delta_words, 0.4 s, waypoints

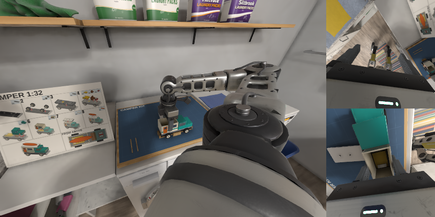R 23 382 394, 0 100 0, 34 0 -94, 55. L -408 124 47, 0 100 0, 53 0 85, 110. Base. Head -58 36. Camera 469, 0 59 81, 100 0 0

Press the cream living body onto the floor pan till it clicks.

R down 11 tipaway 0 close 9 L away 1 B500500499
